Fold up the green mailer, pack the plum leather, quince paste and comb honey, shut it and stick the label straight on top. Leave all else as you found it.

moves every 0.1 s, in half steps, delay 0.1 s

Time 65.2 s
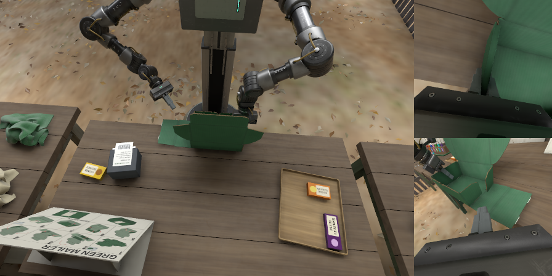C557 R459704423557544431423500436000e368641491 L544716391498592461400501507009e597618408

R486536508493538498500
R490540503491538495500e549576529
R491542502489538496500e557580529
R493544501489538496500
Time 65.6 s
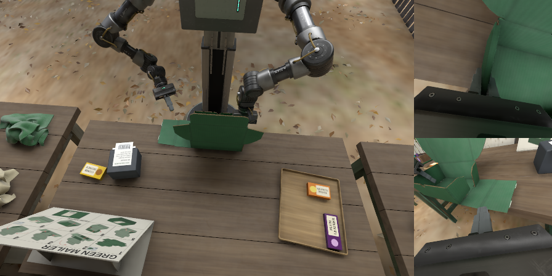C557 R456711425538540417409500458000e375653498 L544716391498592461400501507009e597618408

R494542502491538495500
R497524500492524496500
hold
R501502494
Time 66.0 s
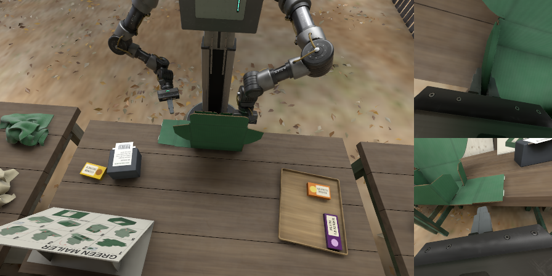C557 R455718426521534408403500478000e387667504 L544716391498592462400501507009e597618408

hold
hold
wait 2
R501498502
R503498503
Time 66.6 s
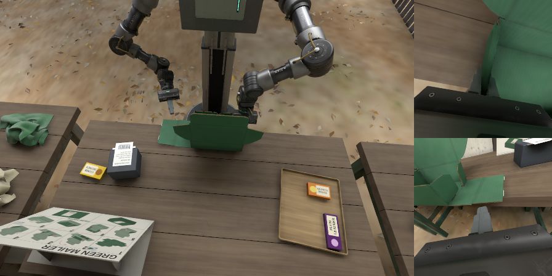C557 R455718426521534408403500478000e387668504 L544716391498592462400501507009e597618408

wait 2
R500500497
hold
R500504497
R501528494
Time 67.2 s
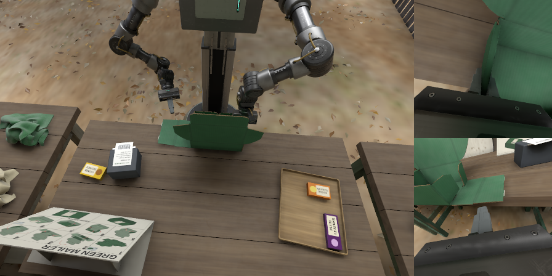C557 R456717426521534408403500478000e387668504 L544716391498592462400501507009e597618408

R500554487
R503558475
R506544459
R510524443
